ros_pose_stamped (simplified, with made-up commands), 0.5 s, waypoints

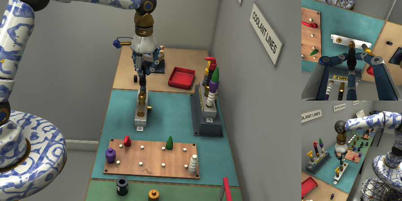R 432 343 183, 1 0 -100, 18 98 0, 18, tips 0 -17 146, 15 9 146, -14 8 146. Base. Camera 573 -573 760, -9 79 -61, 99 15 4
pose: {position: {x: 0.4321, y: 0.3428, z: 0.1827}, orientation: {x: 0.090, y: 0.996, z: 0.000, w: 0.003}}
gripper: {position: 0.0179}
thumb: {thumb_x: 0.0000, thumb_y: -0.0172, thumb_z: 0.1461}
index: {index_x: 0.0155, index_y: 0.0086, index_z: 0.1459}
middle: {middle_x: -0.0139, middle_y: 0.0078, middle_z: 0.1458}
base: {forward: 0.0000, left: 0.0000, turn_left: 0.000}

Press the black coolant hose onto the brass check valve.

pose: {position: {x: 0.4323, y: 0.3419, z: 0.1688}, orientation: {x: 0.091, y: 0.996, z: 0.000, w: 0.003}}
gripper: {position: 0.0012}
thumb: {thumb_x: 0.0000, thumb_y: 0.0108, thumb_z: 0.1281}
index: {index_x: -0.0175, index_y: -0.0106, index_z: 0.1188}
middle: {middle_x: 0.0181, middle_y: -0.0112, middle_z: 0.1188}
base: {forward: -0.0001, left: 0.0000, turn_left: 0.000}
